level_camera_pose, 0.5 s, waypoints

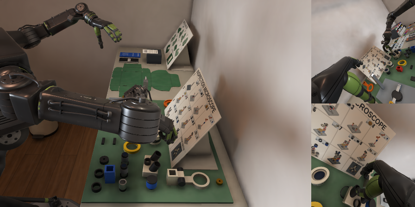R 62 643 746, -1 100 0, 100 1 -6, 40, tips 15 19 125, 23 75 125, 7 74 126, -10 40 66, -21 39 59. L -206 432 1203, 41 86 -29, -71 50 50, 96, tips 15 12 123, 21 -106 124, 4 -106 125, -13 -107 122, -28 -104 102. Base. Camera 778, 3 54 84, 100 -6 0
R516661436499600500600501494040t500500500i500500500m500500500r500500500l500500500 L449608551541586471429550550096t500500500i500500500m500500500r500500500l500500500 B500500500

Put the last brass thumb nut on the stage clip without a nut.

R538663413500600500600500501041
